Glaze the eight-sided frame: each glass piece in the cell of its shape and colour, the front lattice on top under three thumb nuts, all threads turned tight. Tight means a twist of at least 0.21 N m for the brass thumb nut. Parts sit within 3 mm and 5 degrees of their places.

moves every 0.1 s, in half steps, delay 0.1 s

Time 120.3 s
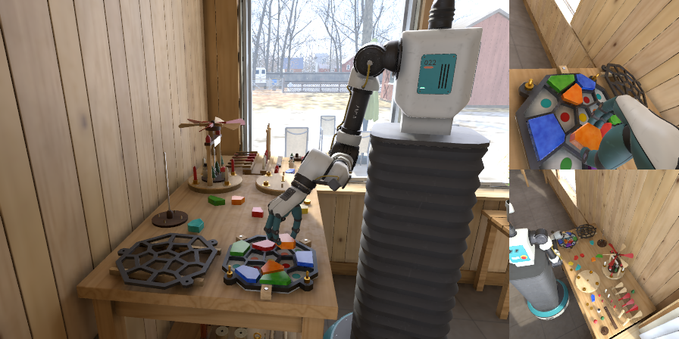C516 R520607446499600501411499454036t515519624i523570625m506571625r490543556l478542551e580569527

hold
hold
R500498498
R498498500
R498498500
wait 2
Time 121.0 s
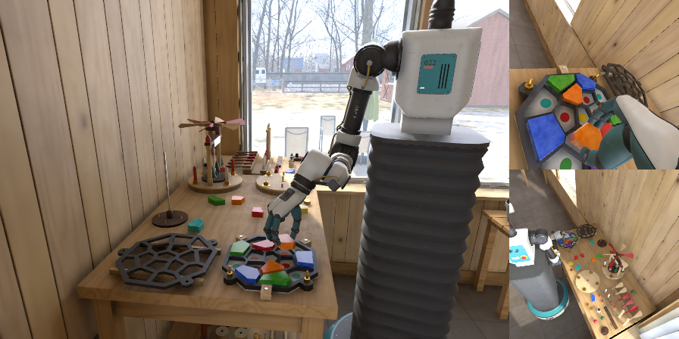C516 R519607446499600501411499454036t515519624i523570625m506571625r490543556l478542551e580569527

hold
R500508498500498498500
R500518498501496496500
R498522498
R500516498
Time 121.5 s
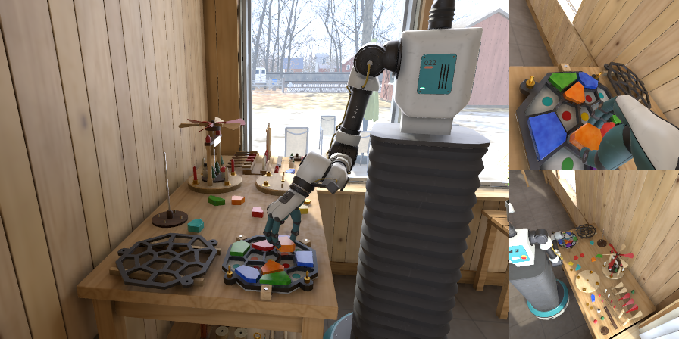C516 R519609446501600501412501452036t515519624i523570625m506571625r490543556l478542551e579569528

R500512498t500515498i500493499
R502510498
R502510498
R502508498
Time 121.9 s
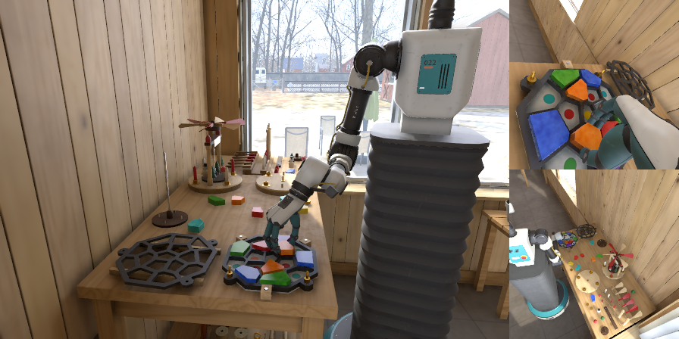C516 R519612446501600501412501452036t515519625i524570626m506571625r490543556l478542551e579569528

hold
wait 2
R502498500t500508499i500497499m500496499
Rt501500500i500499500m500499500
Rt500498500i500502500m500502500
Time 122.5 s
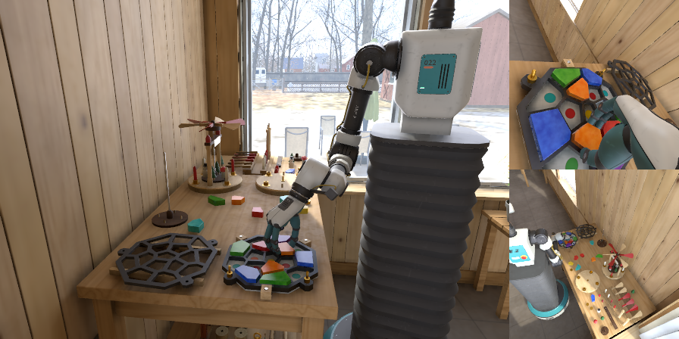C516 R519613446501600501412501452037t515518625i524570626m506571625r490543556l478542551e580569527

R500496500t500496500i500504500m500504500
R500486500t500492500i500513500m500511500r500499502l500499501
R499476504500504500500i500511500m500510500r501496503l501497503
R493466515500512500500t500497500i500507500m500506500r500499505l501498505
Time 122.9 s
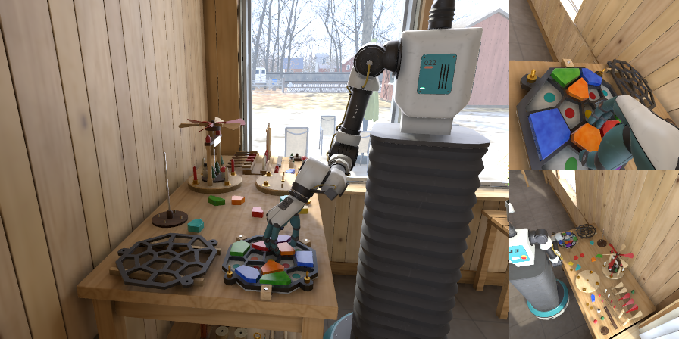C516 R519613446501600501412501452046t515514625i524575626m506576625r490543556l478542551e580569528

R484462527500522500500m500501500r500499503
R477454538500530500500t500502499r500501505l500500502
R474450543500534502500l500500502
R473448545500536502500r500501503
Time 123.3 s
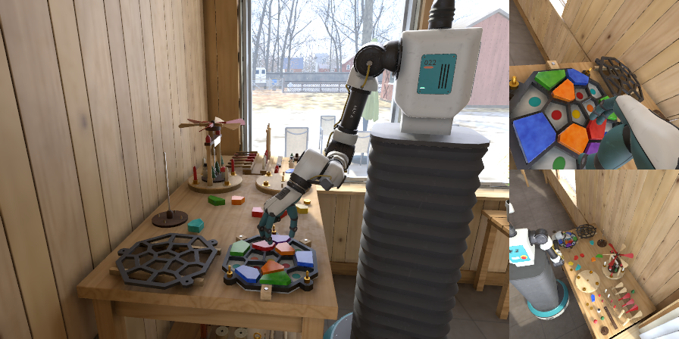C516 R516606451501600501407501463056t515511625i524582626m506582625r490541561l479539556e576568530

R471448545500538500500r500500502l500500502
R471450545500538500500l500500502
R471448545502538500500
R473450545502536500500r500499501l501500502
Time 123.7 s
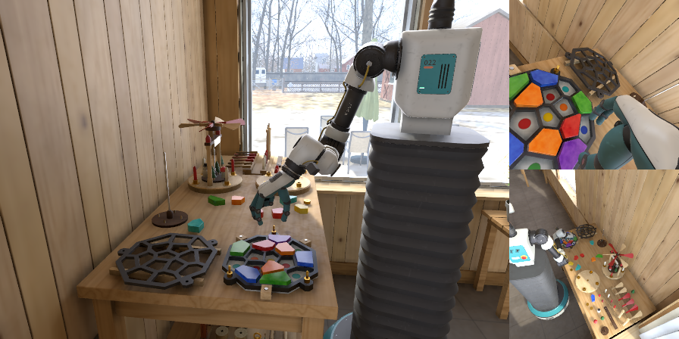C516 R510596461500600500401500490055t515512624i524582626m506582625r490541565l478539558e565563536

R474450541502534500500
R480460534500528500500
R484468525500522502500
R493482515502514500500
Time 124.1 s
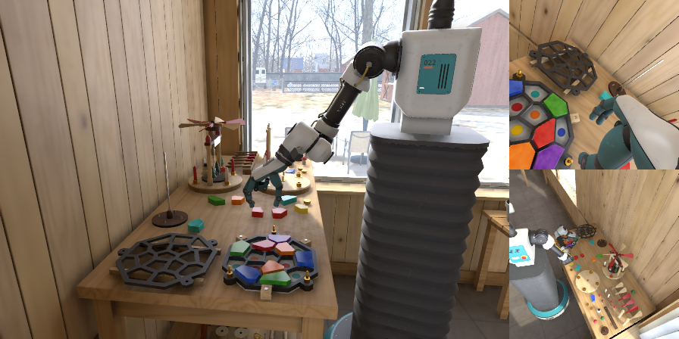C516 R506588468500600500400500509055t515512624i524582626m506582625r490540566l479539560e557559540

R499490506502506500500
R502496498
hold
hold
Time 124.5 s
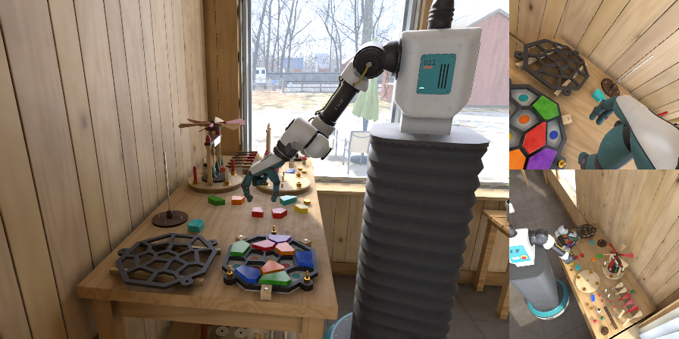C516 R504586470500600500401500515055t515512624i524582626m506582625r490540566l479539560e554557541

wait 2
R500508498e495506503
R502524498e495522503
R502544498e497540503
R502552498e497548503
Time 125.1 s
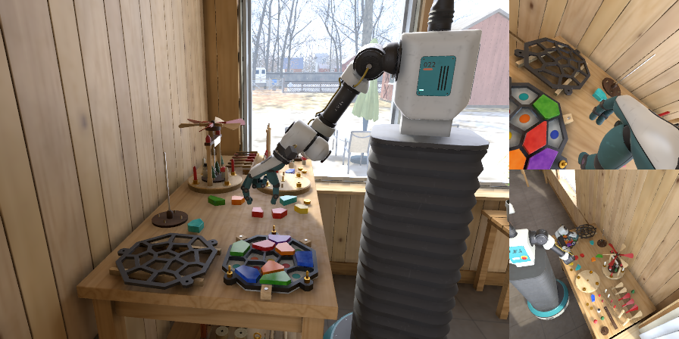C516 R504589470500600500401500515055t515512624i524582626m506582625r490540566l479539560e554558541

R501548496e493546503
R501534496e489536504
Re487518505
hold
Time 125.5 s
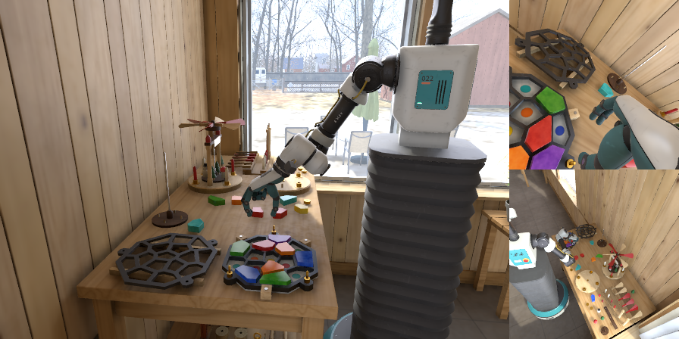C516 R504599470500600500401500515055t515512624i524582626m506582625r490540566l479539560e554567541

R502494498
hold
hold
hold
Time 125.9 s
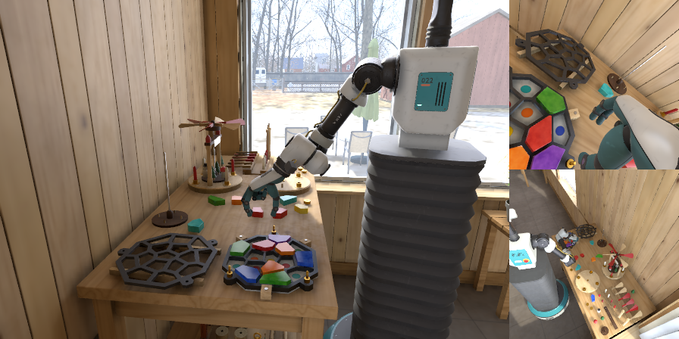C516 R504598470500600500401500515055t515512624i524582626m506582625r490540566l479539560e554568541

R494500507500508500500
R488500516500516500500
R479500528500528500500
R473500537500534500500
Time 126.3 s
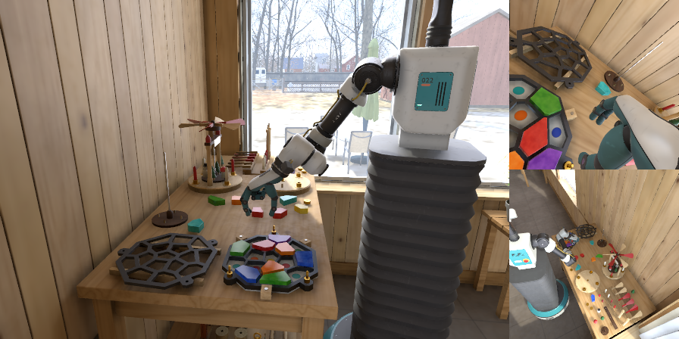C516 R503598472500600500402500521055t515512624i524582626m506582625r490540566l479539560e552567542

R468500542500540500500
R466500543500542500500
R467500544502542500500
R467500544502542500500
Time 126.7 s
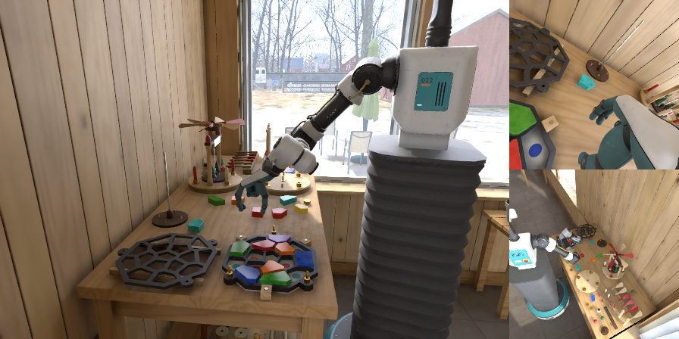C516 R497599480500600500411500546055t515512624i524582626m506582625r490540566l479539560e544560545

R467500544500542500500
R466502543500542500500
R466502543500542500500
R466502543500542500500
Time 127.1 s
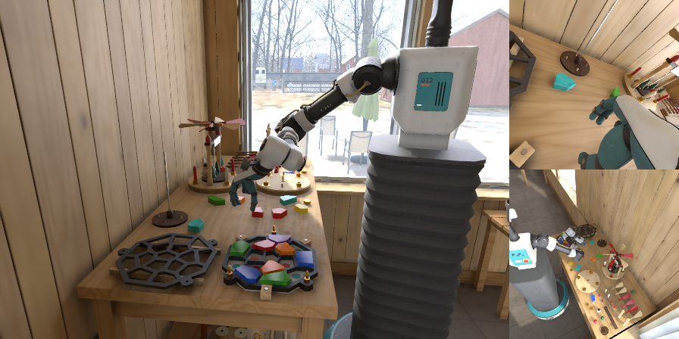C516 R490600489500600500427500568055t515512624i524582626m506582625r490540566l479539560e534549548

R467500544500542500500
R467498544502542500500
R467498544502542500500
R465500545500542500500
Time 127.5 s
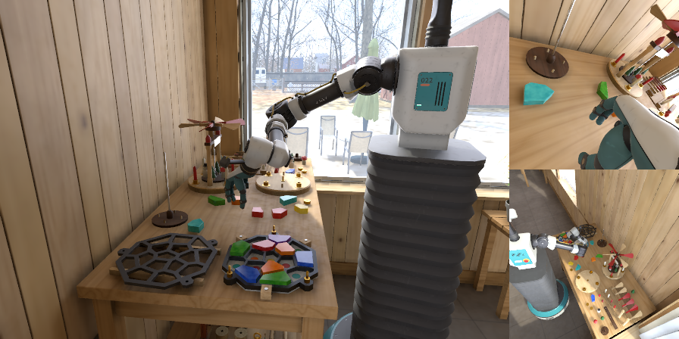C516 R483600498500600500451500587055t515512624i524582626m506582625r490540566l479539560e524533549

R465500545500542500500
R465498545500544500500
R467498544500542500500
R467498546500542500500
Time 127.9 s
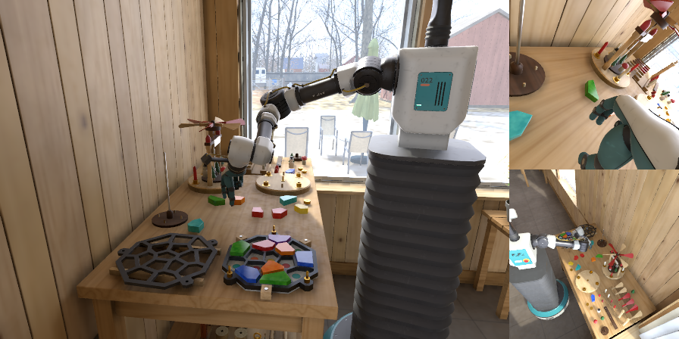C516 R476601506500600500474500597055t515512624i524582626m506582625r490540566l479539560e520525548

R469498546500542500500
R467498546500542500500
R467498546500542500500
R469500548500542500500
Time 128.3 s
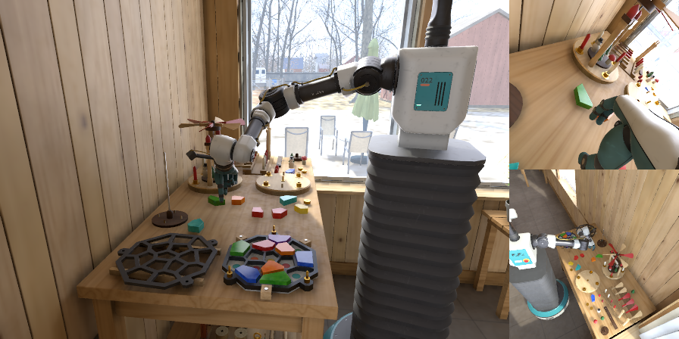C516 R470601514500600500501500600055t515512624i524582626m506582625r490540566l479539560e519522546

R470500551502542500500
R472500553502542500500
R474502560500542500500
R475502566500540500500
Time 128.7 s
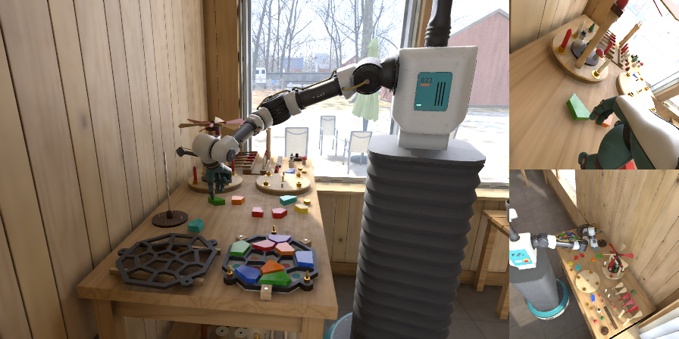C516 R463602524500600500529500596055t515512624i524582626m506582625r490540566l479539560e520529544

R483506574500534500500
R495514575502526500500
R501520558502516502500
R505522532
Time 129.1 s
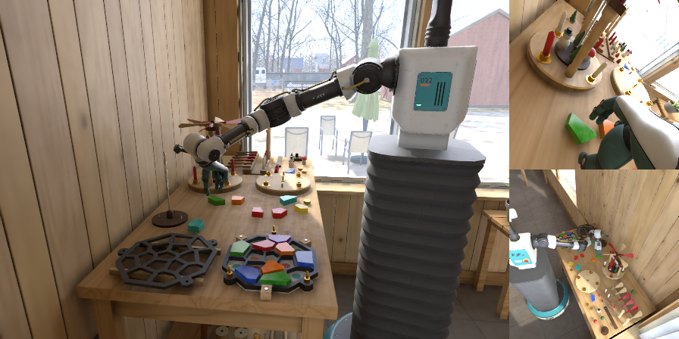C516 R460606539500600500549500587055t515512624i524582626m506582625r490540566l479539560e520531542

R506514512
hold
hold
hold
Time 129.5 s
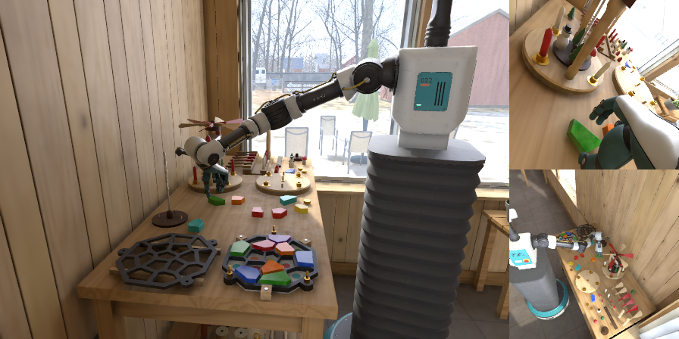C516 R460608540500600500550500587055t515512624i524582626m506582625r490540566l479539560e521533542

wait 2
R506494499
R508492500
hold
R506492499500502500500
hold
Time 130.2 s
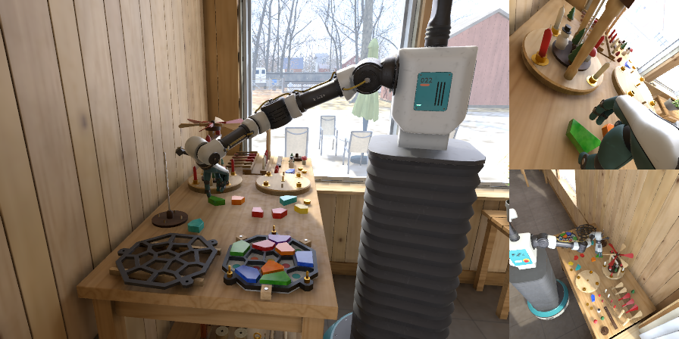C516 R460608540500600500550500587055t515512624i524582626m506582625r490540566l479539560e521532543

hold
R506510501t500504500i499496499m500497500
R507524504500502500500t500505500i499495499m500495500
R508532502t500505500i500495500m500495500
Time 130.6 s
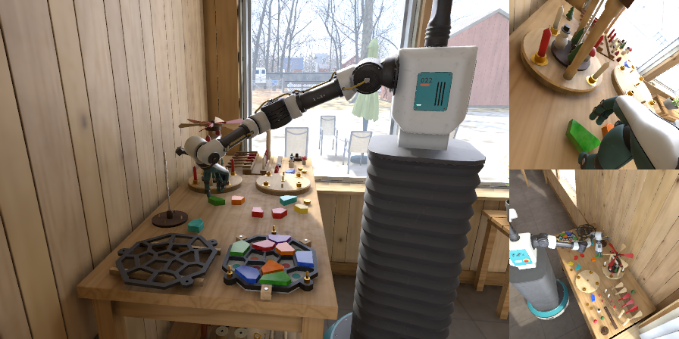C516 R460609541500600500551500586051t515514624i524580625m506580625r490540566l479539560e522535541

R506524499t500504500i500496500m500495500
R506512499t500504500i500496500m500495500
R506504499i500495500m500495500
Rt500503500m500495500
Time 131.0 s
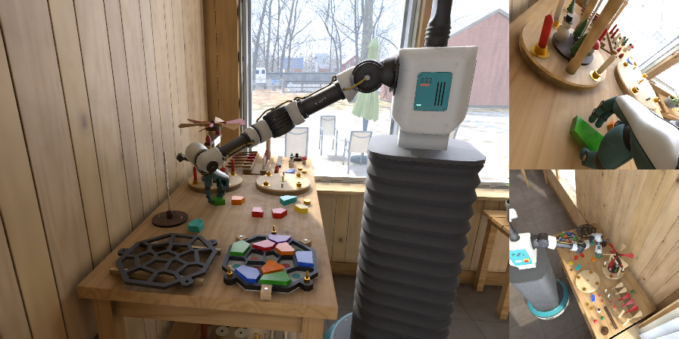C516 R460614541500600500551500586042t515518624i524575625m506574625r490540566l479539560e523539538

Rt500503500i500496500m500495500
Rt500503500i500496500m500495500
Rt500503500i500496500m500495500
Rt500499500i500496500m501500500
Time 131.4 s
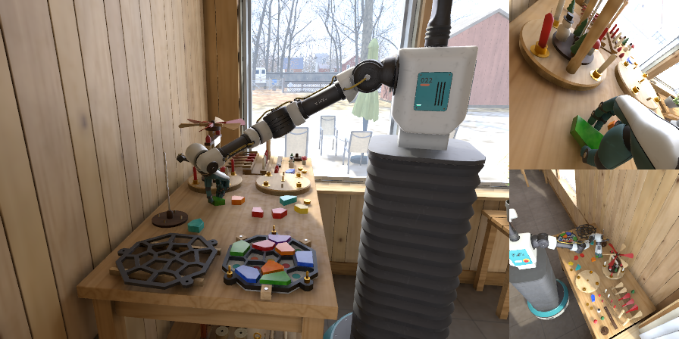C516 R461614541500600500551500586033t515521624i524570625m506568625r490540566l479539560e523540537

Rt500502500i500499500m500499500
Rt500509499i500498500m500497499r500500498l500500498
R504488499t501515497i499496499m499494498r500500497
R507478497t501515497i499495499m499493498l501500497
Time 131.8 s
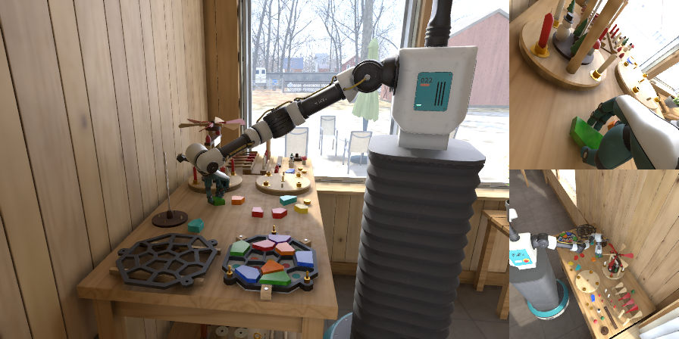C516 R461614541500600500551500586031t515522624i524568626m507567625r490540565l479539559e523539538

R510464490500498500500t501515497i499492498m500491497r500500497
R519450478500494502500t501514497m500491497r500500497l501501497
R527446469500492500500
R529448470500490500500r500500497l500500498
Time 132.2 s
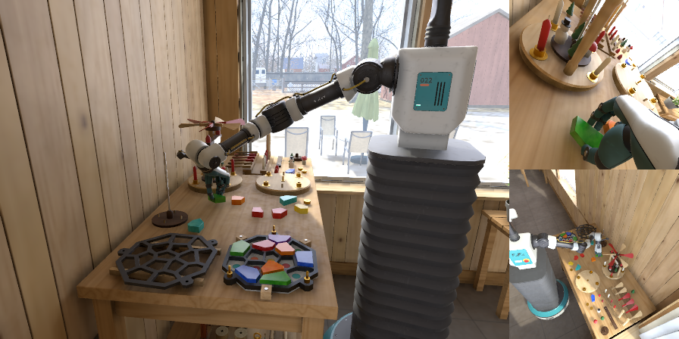C516 R462609538499600500549500587029t515523624i524568625m507567625r490540561l479540555e520528545

R524462477l500500498
Rr500501497l500500498
R507490495500500498500
Rl500501498
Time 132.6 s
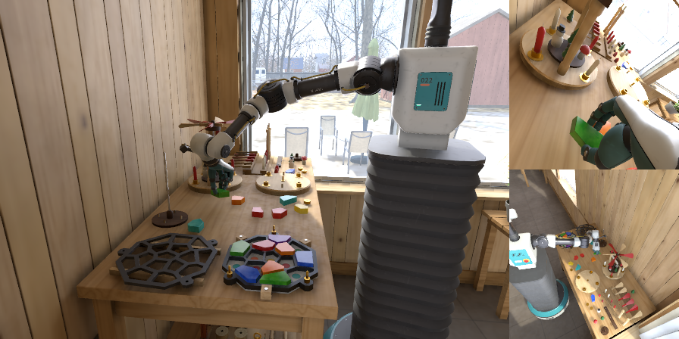C516 R465603534499600500546500589029t515523624i524568625m506567625r491540559l479540553e517516546

hold
Rr499501499
R506492501
R506482499e502492500
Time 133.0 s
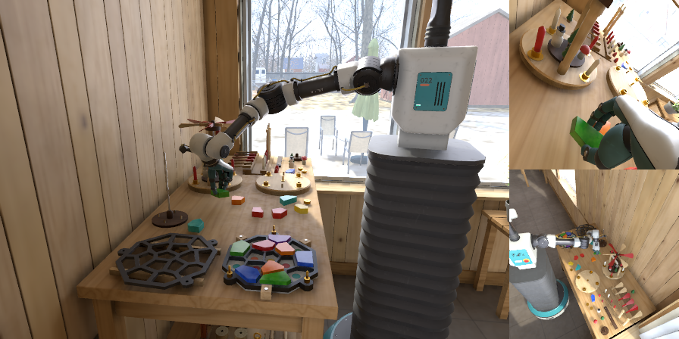C516 R465604534500600500546500589029t515523624i524568625m506567625r490541557l479541552e517518546

R504466499r500501499l500501499e502478502
R504446501e498450500
R506440501e496438499
R508446502e500450502
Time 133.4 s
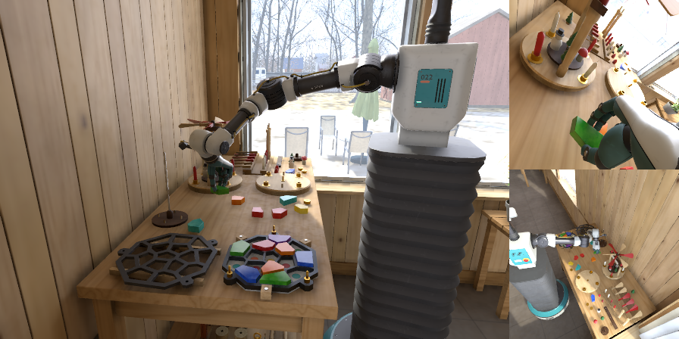C516 R465598534500600500546500589029t515523624i524568625m506567625r490542556l478542551e516508545

R508458502e507480506
R506472501e514510509
Re515522507
hold
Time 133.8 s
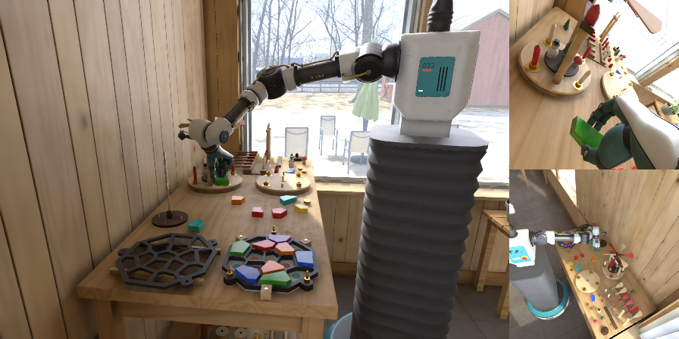C516 R465591534500600500546500589029t515523624i524568625m506567625r490542556l478542551e517506546

hold
hold
hold
B501501499
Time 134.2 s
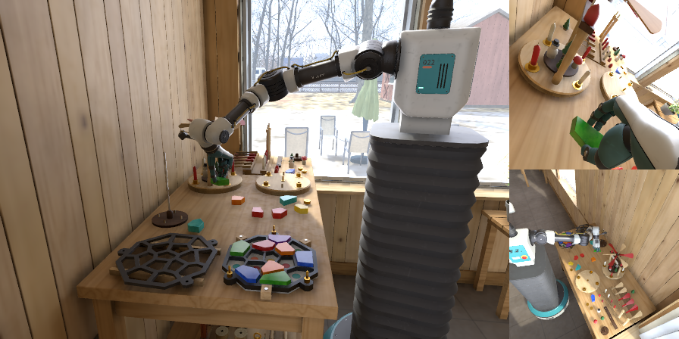C516 R465591534500600500546500589029t515523624i524568625m506567625r490542556l478542551e518507546

B504504497
B509509493
R507492497 B514516489
B520522485
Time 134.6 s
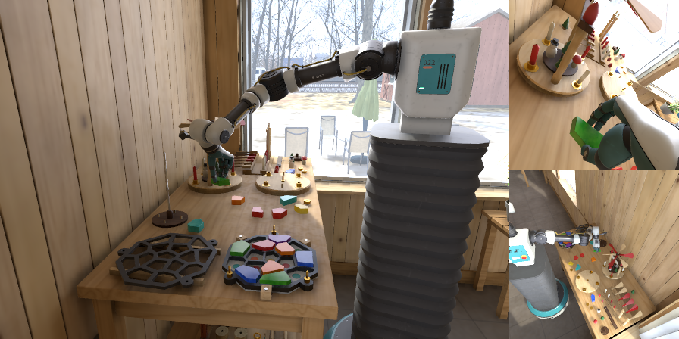C516 R467592534500600500547500588029t515523624i524568625m506567625r490542556l478542551e520506544

B525527481
B530532476
B534536473
B539540470
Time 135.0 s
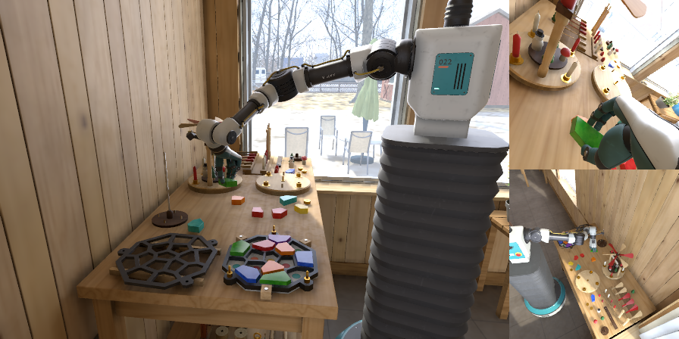C516 R476591529500600500552500585029t515523624i524568625m506567625r490542556l478542551e531507536

B542543468
B545547465
B547549463
B550552461
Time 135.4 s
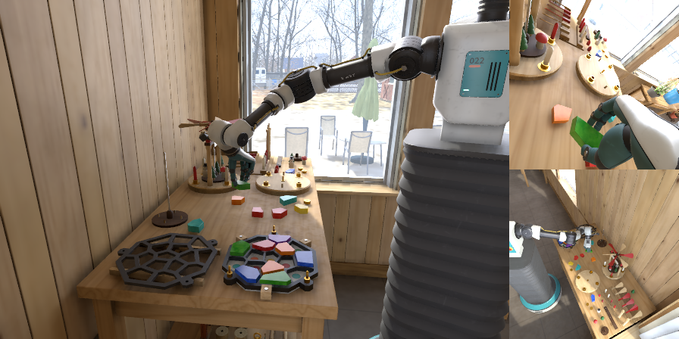C516 R489591521500600500560500580029t515523624i524568625m506567625r490542556l478542551e545507521

B552553460
B552554460
B552554460
B552553460
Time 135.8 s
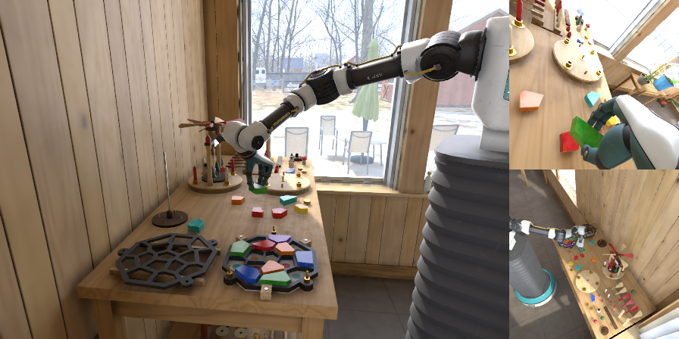C516 R503591510500600500568500573029t515523624i524568625m506567625r490542556l478542551e557507508

B552552460
B549550462
B546548464
B544546466
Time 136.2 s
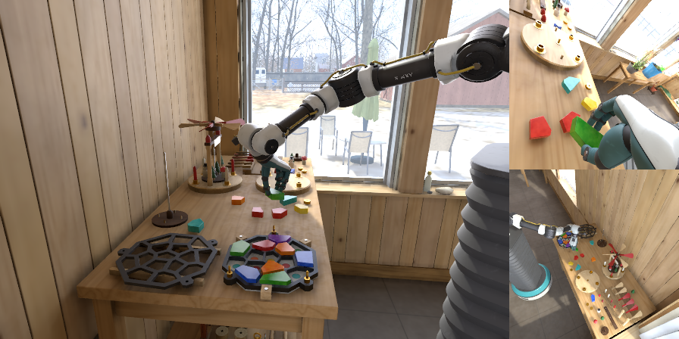C516 R518591496500600500577500564029t515523624i524568625m506567625r490542556l478542551e572507484

B541543468
B537539471
B533534474
B528530478
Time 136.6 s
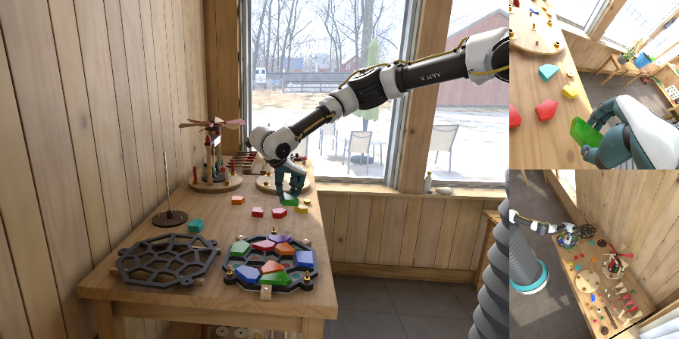C516 R528591484500600500582500557029t515523624i524568625m506567625r490542556l478542551e580507468

B523525482
B518520486
B513513490
B508508494
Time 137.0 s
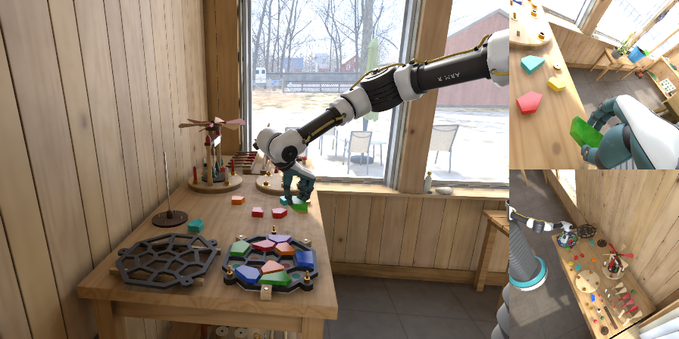C516 R532591478500600500585499553029t515523624i524568625m506567625r490542556l478542551e584507461

hold
hold
hold
hold
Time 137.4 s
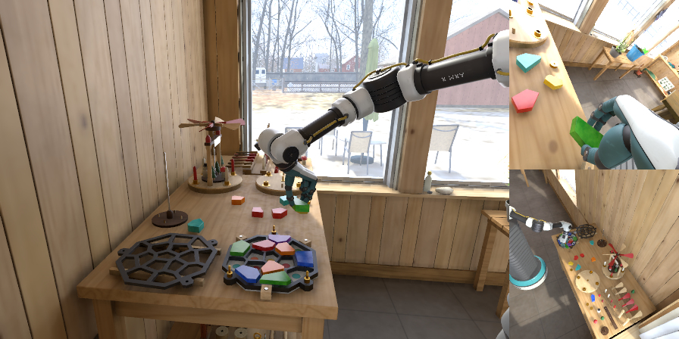C516 R533592477500600500585500552029t515523624i524568625m506567625r490542556l478542551e584507459

hold
hold
hold
hold
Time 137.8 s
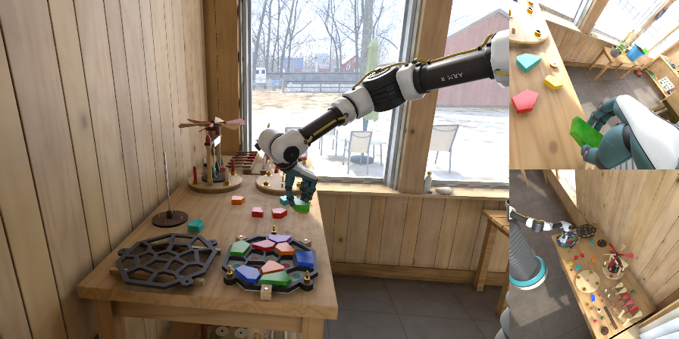C516 R533591476500600500585500552029t515523624i524568625m506567625r490542556l478542551e584507459

hold
R504502482500496500500
R502512466500494500500
R501524443500490500500
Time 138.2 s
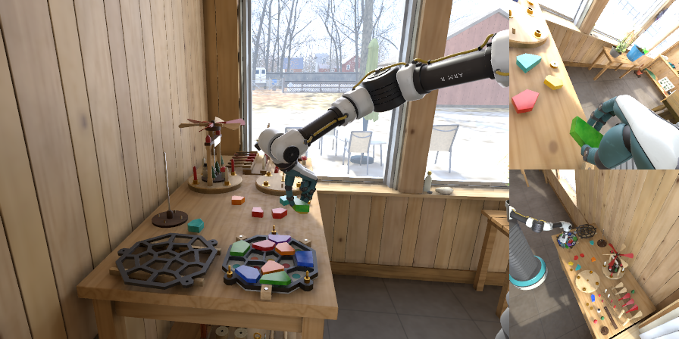C516 R533592475501600500585500553029t515523624i524568625m506567625r490542556l478542551e585510459

R499532432500486500500
R497538421500482500500
R496540419500482500500
R495538423500484502500
